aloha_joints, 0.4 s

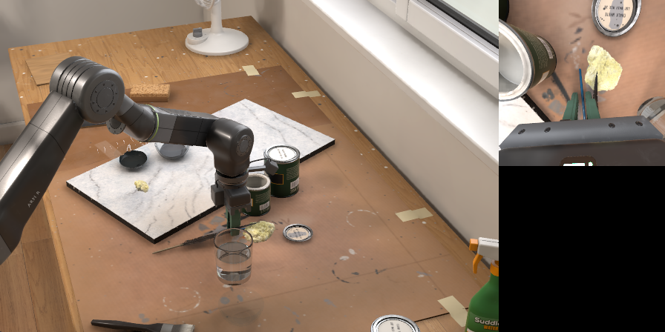R joints -74 63 54 0 63 29, 303 620 12, 0 0 -100, 71 -70 0, 13. Torso joints 390. Camera 1001 -708 1098, -38 76 -53, 90 44 -1
[-1.294, 1.105, 0.934, 0.002, 1.099, 0.501, 0.12, 0.390]

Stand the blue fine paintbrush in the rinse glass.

[-1.295, 1.108, 0.935, 0.002, 1.098, 0.501, 0.00, 0.390]
